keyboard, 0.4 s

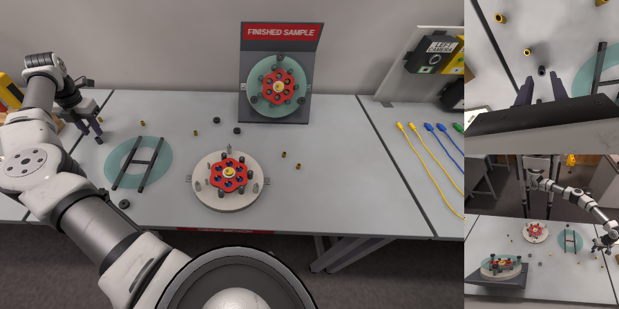R -468 492 508, 0 100 0, 100 0 -4, 34. Base. Head 3 50. Camera 550, 0 77 64, 100 0 0

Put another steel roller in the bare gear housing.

> a1 f15
